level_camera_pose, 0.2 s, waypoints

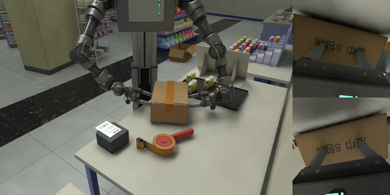R 29 636 1094, 95 28 -12, 13 0 99, 99. L 263 632 1065, -95 27 13, -13 0 -99, 99. Base. Camera 1494, 0 49 87, 100 0 0
R507659523595528488513500599099 L566658516405527513487500401099 B500500500

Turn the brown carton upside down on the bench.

R510656523596524487513499599099 L563656517404524513487501401099
